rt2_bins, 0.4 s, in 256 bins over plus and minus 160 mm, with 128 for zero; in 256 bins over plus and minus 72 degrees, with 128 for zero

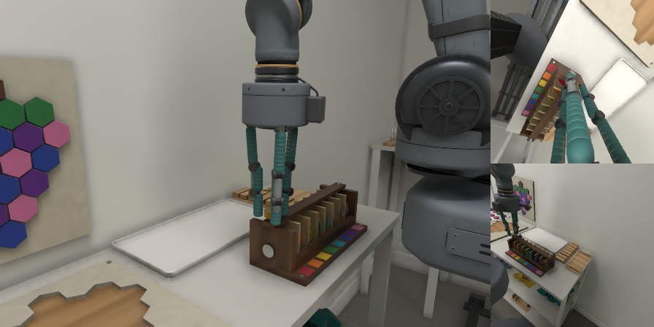R 345 176 108, 1 0 -100, 24 97 0, 32. Base. Camera 53 609 308, 61 -76 -23, -78 -63 0

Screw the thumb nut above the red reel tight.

0 128 128 128 129 129 63 209 128 128 128
